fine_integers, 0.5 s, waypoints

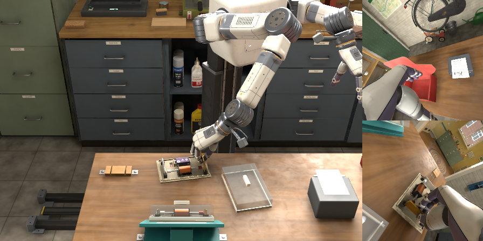R 404 -454 42, -23 5 -97, -28 -96 2, 0, tips 15 40 124, 24 54 125, 6 52 125, -10 43 56, -22 42 51. L 623 -57 302, 0 0 -100, -100 0 0, 96, tips 15 12 123, 21 -106 124, 4 -106 125, -13 -107 122, -28 -104 102. Base. Camera 1360 -1112 1009, -70 42 -57, 51 86 0
40427,-45431,4213,-30728,4437,3725,0,1543,3967,12392,2395,5396,12497,558,5215,12519,-998,4331,5576,-2175,4154,5072,62281,-5687,30211,22218,-22207,-3,9600,1509,1198,12309,2107,-10568,12423,399,-10622,12529,-1252,-10688,12155,-2814,-10439,10221,0,0,0

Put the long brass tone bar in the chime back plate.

40531,-45472,3205,-30922,4352,3097,0,1622,5256,11987,2277,4891,12308,528,4507,12168,-1010,4359,5560,-2135,4155,5068,62241,-5675,30233,22219,-22206,0,9600,1509,1198,12309,2107,-10568,12423,399,-10622,12529,-1252,-10688,12155,-2814,-10439,10221,-3,-4,0
